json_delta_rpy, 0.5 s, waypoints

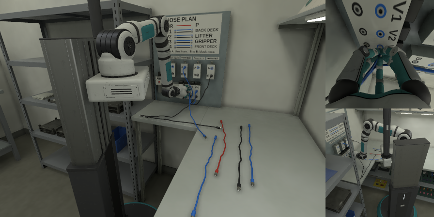R 432 601 143, 65 73 -20, 66 -41 63, 10, tips 0 -13 146, 12 -4 146, 8 10 146, -8 10 146, -12 -4 146. Base. Camera 224 -713 530, 1 93 -37, 100 -1 -2

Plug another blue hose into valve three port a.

{"arm": {"position": {"x": 4.2, "y": 14.7, "z": 3.4}, "rotation": {"roll": 0.5, "pitch": -0.3, "yaw": 0.5}, "grip": 0.00, "thumb": {"thumb_x": 0.0, "thumb_y": -0.3, "thumb_z": 0.1}, "index": {"index_x": -0.8, "index_y": -0.1, "index_z": 0.1}, "middle": {"middle_x": 0.6, "middle_y": -0.4, "middle_z": -0.2}, "ring": {"ring_x": 4.0, "ring_y": -15.1, "ring_z": -8.1}, "little": {"little_x": 4.6, "little_y": 12.5, "little_z": -4.7}}, "base": {"forward": 0.0, "left": 0.1, "turn_left": 0.0}}
